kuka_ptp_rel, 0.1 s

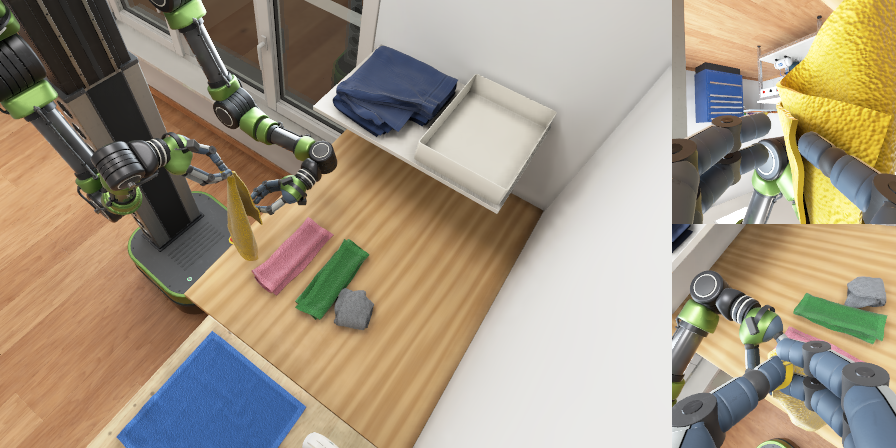R joints -1 20 133 80 -110 100, 503 -31 430, 49 57 -66, 62 -76 -20, 0, tips 0 -4 144, 12 4 147, -12 1 145. L joints 5 17 81 78 -94 166, 496 53 198, -57 -72 -39, 74 -66 13, 19, tips 0 19 146, 12 -17 146, -12 -17 146. Torso joints 672. Base. Camera 1077 -370 1241, -30 43 -85, 77 64 5

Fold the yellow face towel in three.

L: GRIP(18.5)
